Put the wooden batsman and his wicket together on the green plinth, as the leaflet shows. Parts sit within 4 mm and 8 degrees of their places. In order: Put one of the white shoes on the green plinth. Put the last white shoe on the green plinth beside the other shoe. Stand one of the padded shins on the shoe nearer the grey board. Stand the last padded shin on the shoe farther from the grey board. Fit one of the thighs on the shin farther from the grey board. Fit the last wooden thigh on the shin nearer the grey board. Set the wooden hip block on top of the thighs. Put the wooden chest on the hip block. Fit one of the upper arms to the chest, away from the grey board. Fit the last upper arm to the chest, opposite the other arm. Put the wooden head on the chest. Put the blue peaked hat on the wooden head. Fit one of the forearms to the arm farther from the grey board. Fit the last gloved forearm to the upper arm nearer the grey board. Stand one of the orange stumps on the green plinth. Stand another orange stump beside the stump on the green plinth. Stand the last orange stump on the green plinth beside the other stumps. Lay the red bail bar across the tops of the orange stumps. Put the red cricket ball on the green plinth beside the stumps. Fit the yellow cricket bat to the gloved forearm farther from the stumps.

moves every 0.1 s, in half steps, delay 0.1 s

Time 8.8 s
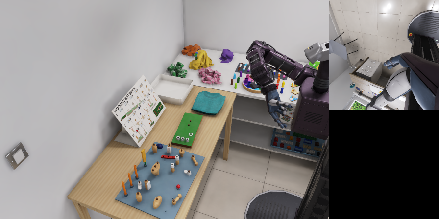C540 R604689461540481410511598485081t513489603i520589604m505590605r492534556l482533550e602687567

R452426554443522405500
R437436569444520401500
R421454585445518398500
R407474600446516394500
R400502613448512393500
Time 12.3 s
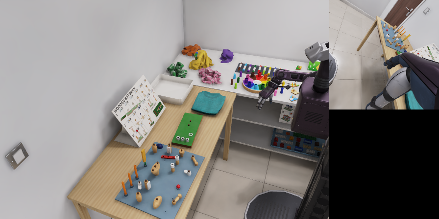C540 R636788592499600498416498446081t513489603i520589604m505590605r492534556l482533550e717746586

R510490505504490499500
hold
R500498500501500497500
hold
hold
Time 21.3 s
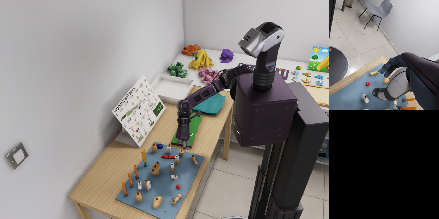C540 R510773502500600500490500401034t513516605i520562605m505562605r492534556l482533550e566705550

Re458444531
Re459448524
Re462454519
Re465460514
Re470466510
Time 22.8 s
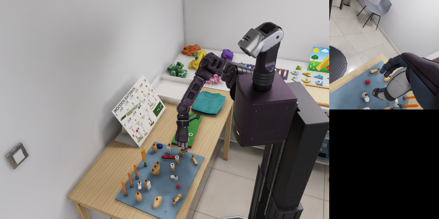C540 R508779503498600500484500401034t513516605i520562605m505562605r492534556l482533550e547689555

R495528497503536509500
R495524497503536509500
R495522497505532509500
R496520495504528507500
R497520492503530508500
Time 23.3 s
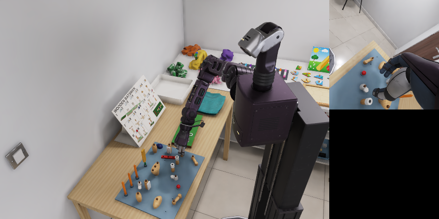C540 R506785503492600504457500410034t513516605i520562605m505562605r492534556l482533550e549692554

R494522496503532509500
R495526497506538511500
R494526500509540510500
R492528503509540508500
R490528501509540508500
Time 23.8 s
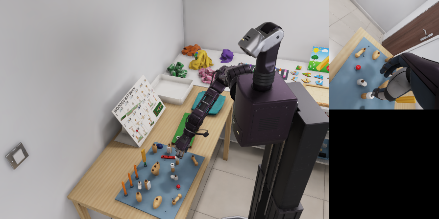C540 R505791503487598511431499427034t513516605i520562605m505562605r492534556l482533550e567708548

R492530501511540507500
R493528498511540507500
R493528498511538507500
R491528499513540506500
R491528499512540504500
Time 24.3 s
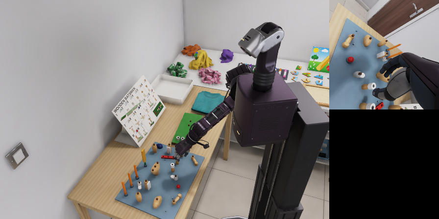C540 R503799504487596524411499455034t513516605i520562605m505562605r492534556l482533550e582725529

R492530496511538503500e524550406
R491530497511538503500e513546405
R488528496511538503500e505542399
R488528496513540502500e496536400
R490528495513540500500e483528417
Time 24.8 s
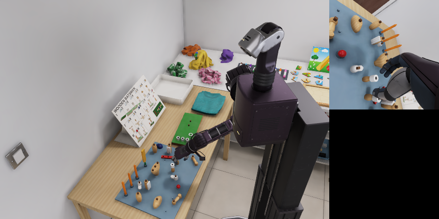C540 R501806504495593535401500487034t513516605i520562605m505562605r492534556l482533550e585736505

R490528495513538500500e472522440
R488528496511538501500e462518456
R488528496510538499500e455516466
R489528497512538498500e448512475
R489526497512536498500e444510478
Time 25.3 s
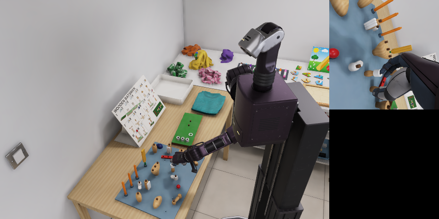C540 R499812504508590542402500517034t513516605i520562605m505562605r492534556l482533550e578740495

R489524499509534497500e443508481
R491526497506526498500e448504488
R491526497506518498500e453502497
R494518500e466500501
R497508499e485500501
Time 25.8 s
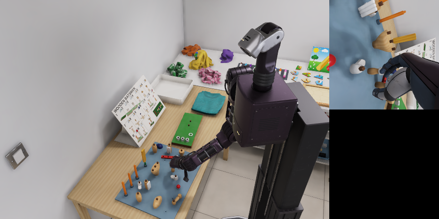C540 R497819504520587546408500540034t513516605i520562605m505562605r492534556l482533550e563742491

R501502497
hold
hold
hold
hold
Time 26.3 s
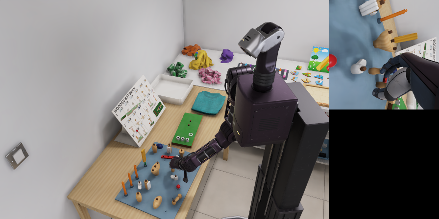C540 R497820504520587546408500540034t513516605i520562605m505562605r492534556l482533550e563741491

R499480498e507498515
R499462498e514496531
R499456498496490501500
R501462497492480503500
R501464496491470503500e541490541
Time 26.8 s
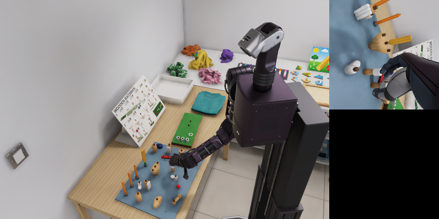C540 R497812504516588545406500534034t513516605i520562605m505562605r492534556l482533550e568740499

R499466496490466501500e538486544
R499466498488466502500
R499466498488466502500
R499468496488464502500
R499468496487464500500
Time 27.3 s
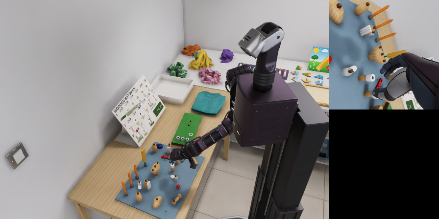C540 R497804503502592538400500504034t513516605i520562605m505562605r492534556l482533550e575736512

R497468497487464500500
R497468497487464498500
R496466495487464498500
R496468495487464498500
R496468495488464496500
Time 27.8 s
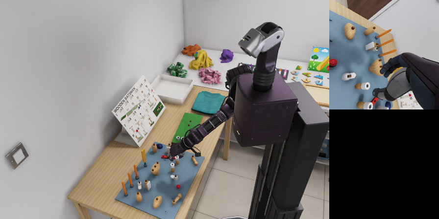C540 R496795502492596527404500472034t513516605i520562605m505562605r492534556l482533550e574726530

R497468497488464496500
R494468496488464496500
R494468496487464494500
R494468496489464493500
R494466496489464491500
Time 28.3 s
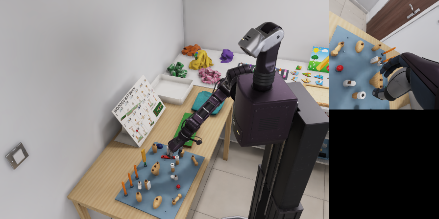C540 R495787501490598514417500444034t513516605i520562605m505562605r492534556l482533550e563712545

R494468494491464490500
R492468494491464490500
R492468494491464490500
R492468496491466490500
R492470496492468490500
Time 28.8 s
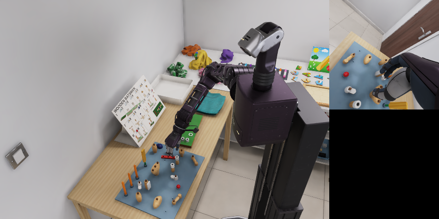C540 R494779499495600504439500421034t513516605i520562605m505562605r492534556l482533550e548696552

R492472494495470491500
R490470489496476493500
R491472484496484495500
R494482487
R497492492
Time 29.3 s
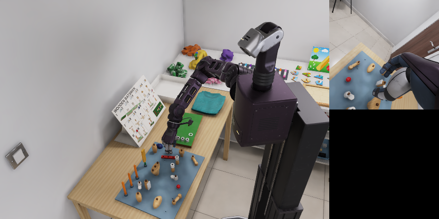C540 R491773497500600500454500411034t513516605i520562605m505562605r492534556l482533550e542691553

hold
hold
hold
R501504497
R501510497e498508501
R501522497e496520501
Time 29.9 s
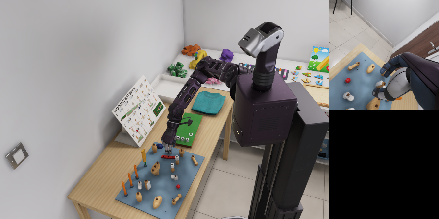C540 R491773497500600500454500411034t513516605i520562605m505562605r492534556l482533550e542691553

R499534498e498532501
R499544498e499542498
R501554497e499548496
R503550495e499548498
R501544496e500546500
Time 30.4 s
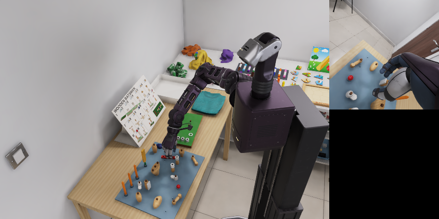C540 R491784497500600500454500411034t513516605i520562605m505562605r492534556l482533550e542700552

R499540498e501544502
R501546497e500546500
R501544497e500544500
R501544497e500544500
R499544498e500544500
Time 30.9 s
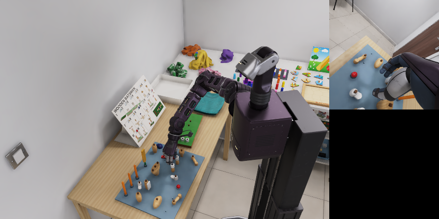C540 R491795497500600500454500411034t513516605i520562605m505562605r492534556l482533550e541712552

R501544497e500544500
R501542497e502542499
R501538497e502540499
R501536497e501538502
R499542498e500542500
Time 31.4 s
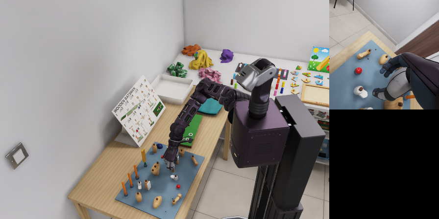C540 R492807497500600500454500411034t513516605i520562605m505562605r492534556l482533550e542724552

R499538498e500540500
R501538497e500540500
R499538498e501538502
R501540497e500542500
R501534497e501538502
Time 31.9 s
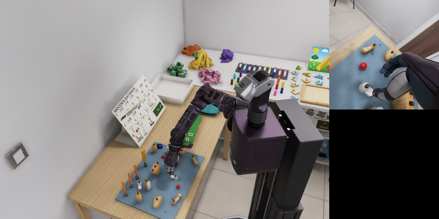C540 R491817497500600500454500411034t513516605i520562605m505562605r492534556l482533550e542735552

R501522497e501528504
R499510498
hold
hold
hold
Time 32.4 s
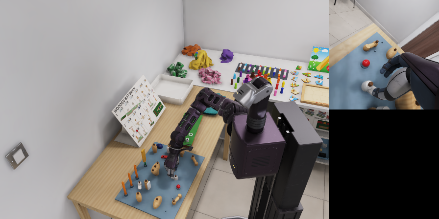C540 R491820497500600500454500411034t513516605i520562605m505562605r492534556l482533550e542738553

hold
R510522499500496500500
R516542499500494500500
R514548498500494500500
R506540498t500505500i500496500m500495500
R501530497
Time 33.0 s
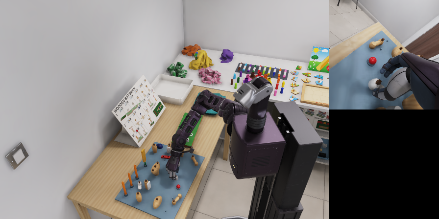C540 R493828497500600500457500410034t513516605i520562605m505562605r492534556l482533550e541743551

R499520498i500496500m500496500
Rt500506499i500499500m500498499r500500499l500500499
Rt500501500i500499500m500499500
Rm500501500
Rt500504500i500496500m500496500
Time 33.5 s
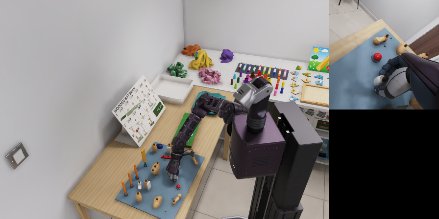C540 R493831497500600500457500410023t513522604i520558605m505557605r492534555l482533550e541745550

Rm500495500
Rt500505500i500496500r500500501
Rt499500500m500501500
Rt500506498m500498499r500501500
Rt501512496i500496499m500495498r500500498l500500498
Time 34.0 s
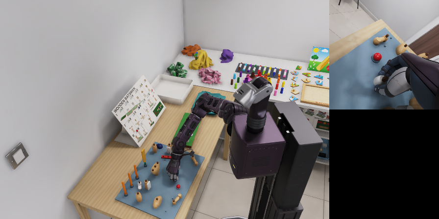C540 R493831497500600500457500410019t513523605i520555605m505555605r492534556l482533550e541745550

Rt502514496i499495499m500493498l501500498
Rt501510497i499496498m500494498r500500497
Ri499495499l501501498
Rr500500498l500500498
Rr500500498l500500498
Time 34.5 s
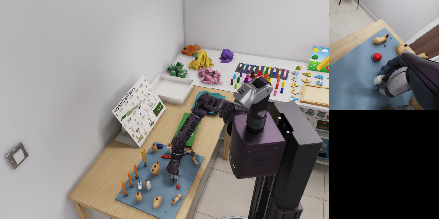C540 R493831497500600500457500410016t513526604i520555605m505554605r492534552l483534547e541745550

hold
Rr500500498l500500498
R501496497
R508482497i499495498r500500498l500501498
R516468499500502500500
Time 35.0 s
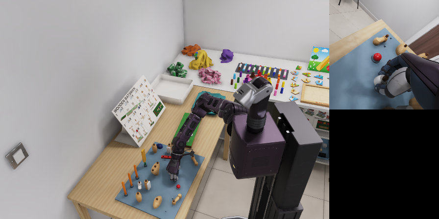C540 R494830497500600500457500410016t513526604i520555605m505554605r492534550l482534544e541744550

R531462505500508500500
R542464513502516499500r500501499l500501499
R545468523500528500500
R541472529500536500500t501511497m500494498
R536476532499540498500t501513496i499494498m500493497r500501499
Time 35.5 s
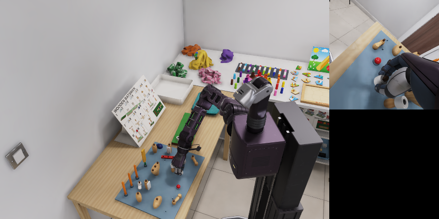C540 R503821502500600500442500419016t513526604i520555605m505554605r492534548l482535543e550733557

R533480536499540498500t501511497m500494498
R530482541500540500500t501513496m499493497
R529484543500540500500t501510498i500496499m499495498r499501499
R528484546500540500500t501511497i500495499m500494498
R526486546500542500500t501513497i499494499
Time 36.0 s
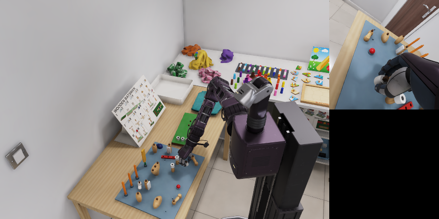C540 R511817513500600500418500443016t513525604i520554605m505554605r491536547l482535543e558723560

R523488543500540500500t501514495i499493498m500493497e465442503
R520488542500540500500
R519486546500542500500
R522488547500542500500t501512496i499494498
R523488549500540500500t501514496
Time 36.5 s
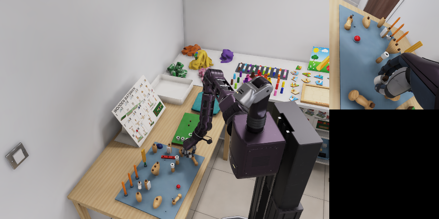C540 R516814524500600500403500476016t513526604i520554605m505554605r491536547l482535543e549710560

R520490548500540500500
R518492549500540500500e502480499
R518492549500540500500
R517492551502542499500
R517492551502540499500
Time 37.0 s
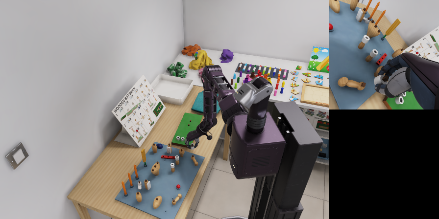C540 R521811538500600499401500511016t513526604i520554605m505554605r491536547l482535543e548705559

R516494549502540499500
R514494550502540499500t501512497m500494498
R514494550500540500500t500509497i499496499m500495498
R513496551500540500500
R513496551502540499500
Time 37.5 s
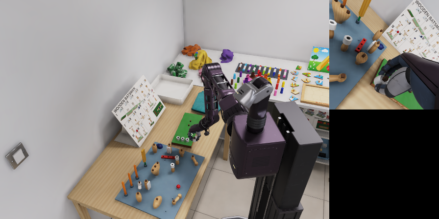C540 R524810551500600499410500544016t513525604i520554605m505554605r491536547l482535543e548702559

R513496553502540499500
R511496553502540499500
R511496551500540500500
R511498551500540500500e513498502
R511498551502540499500e520498504
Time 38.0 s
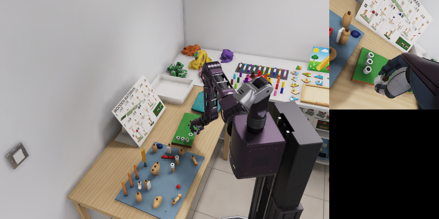C540 R527809565500600499431500573016t513525604i520554605m505554605r491536547l482535543e548700559

R509500552502540499500e520502504
R509500552500540500500t501511497i499495499e516502503
R507500553500540500500e511504503
R504500551502538499500e507506502
R504502551502540499500e505512503
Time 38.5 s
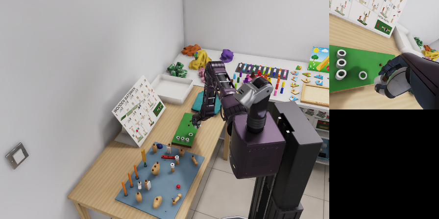C540 R529810578500600500460500592016t513525604i519554605m505554605r491536547l482535543e552701559

R502504552500540500500
R502506552500540500500
R500506552502538499500t500512497i500494498m500494498
R500506551501540497500t501514496i499493498
R498508551499540498500
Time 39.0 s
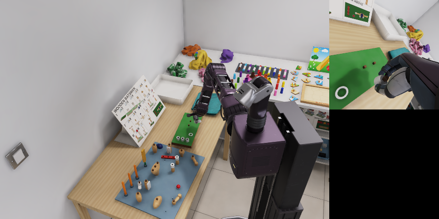C540 R530811592500600500495500600016t513525604i520554605m505554605r491536547l482535543e553704560

R494512551500540500500t501512497i499495499
R492514551502538499500t500510497
R490514546502538499500t501512497i499494498
R490516539502534499500t501513496i499493498m500493497
R488516533501526502500t501514496
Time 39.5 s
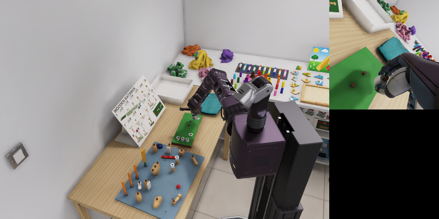C540 R527815605500600500528500596016t513525604i520554605m505554605r491536547l482535543e555716560

R489518529500516500500
R491510518t501512497i499494499m500494498
R496504506502502499500t501510497i499495498m500495498
Rt501511497m500494498
hold
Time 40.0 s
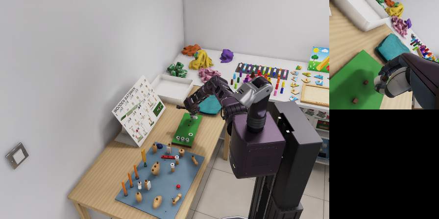C540 R526818609500600500535500594016t513525604i520554605m505554605r491536547l482535543e556724560

Rt500510497m500495498
R495502497502498499500i500495499
R485510499502496499500
R479518501502494499500
R482524502504492499500
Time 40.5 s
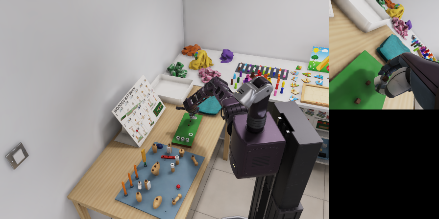C540 R524819609500600500533499594016t513525604i520554605m506554605r491536547l482535543e556726559

R489524499504492499500
R495518497
R499510498
R499508498
R499508498t501511497
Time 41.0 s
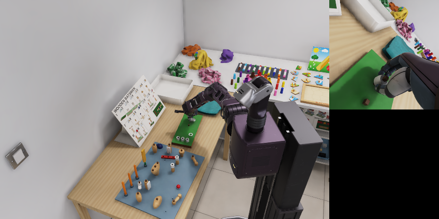C540 R522824610501600502529498596016t513525604i520554605m506554605r491536547l482535543e555734557

R499508498
R501506497
R501504497
Rt502512497i498494499m499494498
R499500498t502513496i498494498
